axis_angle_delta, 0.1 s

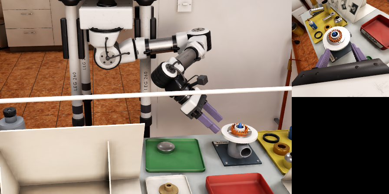R 620 366 111, 25 74 -63, 95 -31 0, 67. Camera 1633 124 663, -91 2 -41, 2 100 0

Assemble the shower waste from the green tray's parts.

position: -0.8 -5.3 -1.0; rotation: -0.34 0.28 0.89 1.1
